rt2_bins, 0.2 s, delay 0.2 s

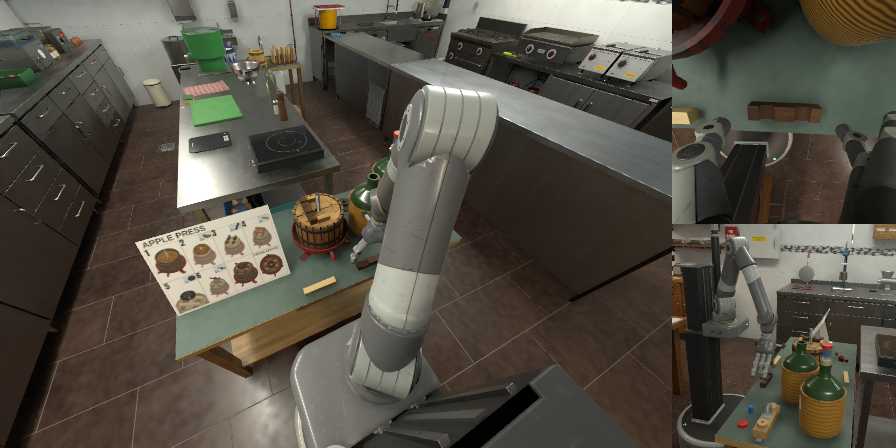R 405 -231 85, 0 1 -100, -3 -100 -1, 146, tips 0 -86 176, 30 125 157, 0 83 178, -30 122 159. Base. Camera 11 122 834, 59 -28 -75, -43 -90 0

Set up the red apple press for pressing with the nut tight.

0 128 128 126 128 128 128 12 128 128 128 128 128 128 128 128 128 128 128 128 128 128 128
